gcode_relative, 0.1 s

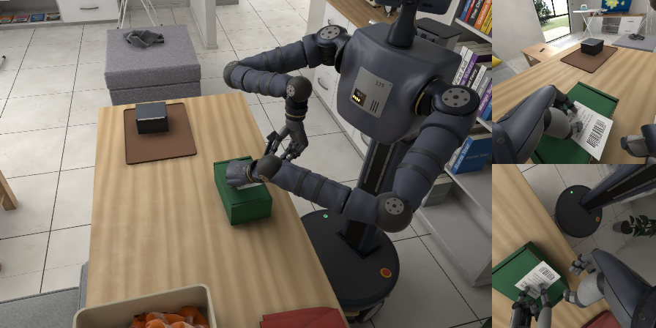R 391 -73 166, 72 9 -69, -70 12 -71, 37, tips 15 21 125, 24 72 126, 6 73 125, -10 40 66, -21 40 59. L 491 -113 100, -39 -31 -87, -63 78 0, 8, tips 15 -30 125, 16 -63 125, 6 -44 74, -10 -40 66, -21 -39 59. Base. Camera 985 595 927, -43 -61 -67, -83 56 3

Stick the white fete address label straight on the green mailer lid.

T1 M100 (little) 0.5 -1.1 1.4
T2 G91 G1 X-4.3 Y2.6 Z-3.3 A0.0 B0.0 C0.0 S9.0
